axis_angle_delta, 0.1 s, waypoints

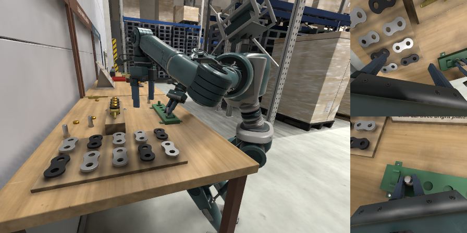R 343 193 45, 22 58 -78, 94 -34 1, 21. L 301 447 162, 0 -1 -100, 20 -98 1, 110. Base. Camera -65 911 307, 43 -84 -33, -88 -46 4

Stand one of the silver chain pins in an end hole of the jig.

right position: 0.0 0.1 -0.1; rotation: -0.19 0.98 0.05 0.4; gripper: 3.8
left position: 0.0 0.0 0.0; rotation: -0.07 0.17 -0.98 0.4
base: 0.0 0.0 0.0
